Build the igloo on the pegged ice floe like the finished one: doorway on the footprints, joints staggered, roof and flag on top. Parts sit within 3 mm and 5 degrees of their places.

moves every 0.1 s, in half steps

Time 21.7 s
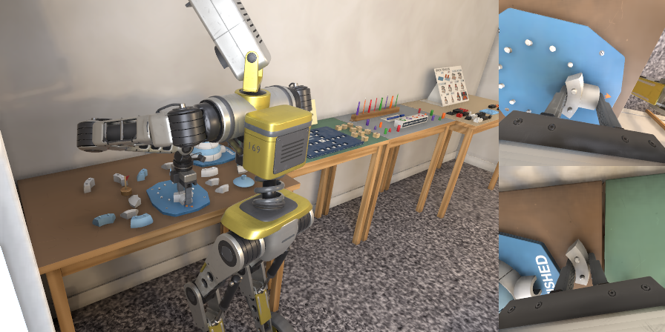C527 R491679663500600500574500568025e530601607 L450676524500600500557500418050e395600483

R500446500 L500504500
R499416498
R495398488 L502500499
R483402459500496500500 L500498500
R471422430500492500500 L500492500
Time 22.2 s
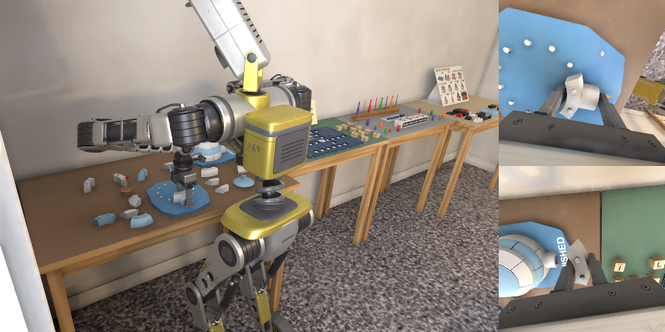C527 R489656657500600501572499569025e541589610 L450677523500600500557500418062e395601483

R460452405497490500500 L498466501500502500500
R454478392497490500500 L491442505500506500500
R453494387499488498500 L460436521500522500500
R453498387500488500500 L426446537500538500485
R451500386498488501500 L406466550500550500500
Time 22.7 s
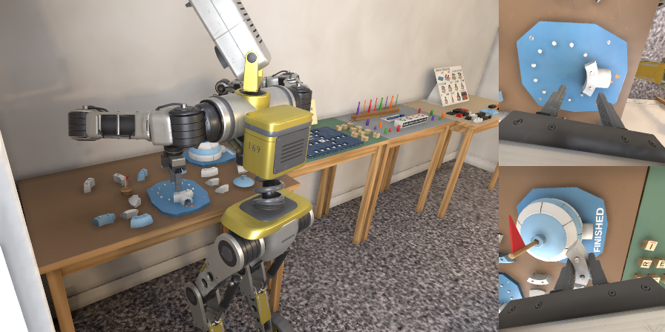C527 R477651628500600501565499576025e547585611 L440663529500600500539500408046e392591479

R451502386497488500500e472492501 L397484555500556500500
R453502387499488498500e460492500 L393494556500560500500
R451500389500488500500 L391498557500560500500
R453500387498490501500 L391500557501560502500e502488511
R453500387497490500500 L393500556501562502500
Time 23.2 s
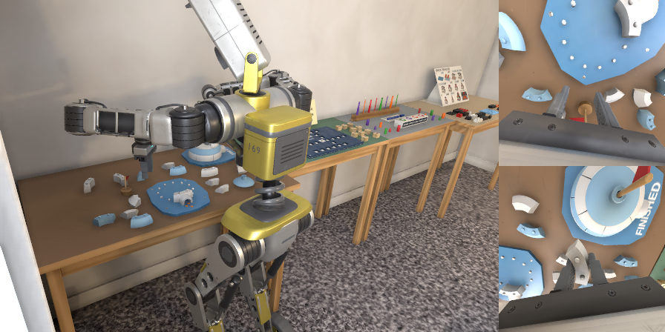C527 R464651597500600500557500582025e536584610 L410662544501600500486500401047e391586477

R453500387499488498500 L393502556501562502500
R451500389500488500500 L394506555500560500500
R453504387498488501500 L401512551500554500500
R452510390498488501500 L416520544501546502500
R455528396500490500500 L444528530500534503500
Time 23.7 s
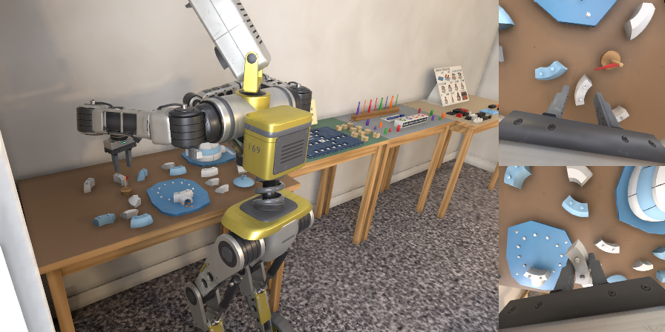C527 R452653567500600500547500588025e516586605 L385664557501600500442500419047e394589487

R461548407500492500500 L469532516500520503500
R472566434498494501500 L488526508
R484570461498496501500 L497516503
R493560482
R498546494
